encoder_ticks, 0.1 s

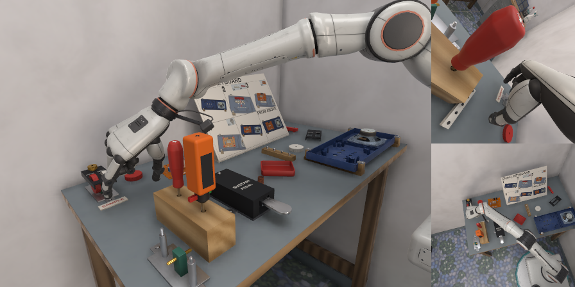R joints -40 48 58 19 45 -92, 659 588 62, 38 4 -93, -8 100 1, 72, tips 22 3 177, 21 131 178, 9 62 106, -14 57 94, -30 55 85. Torso joints 441. Camera 55 762 364, 77 -55 -33, -59 -80 -4
1593,2593,2711,2263,2562,1003,72,22,3,177,21,131,178,9,62,106,-14,57,94,-30,55,85,441

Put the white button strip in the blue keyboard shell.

1616,2610,2660,2237,2700,1019,72,22,2,177,21,130,178,9,62,105,-14,57,94,-30,56,84,441
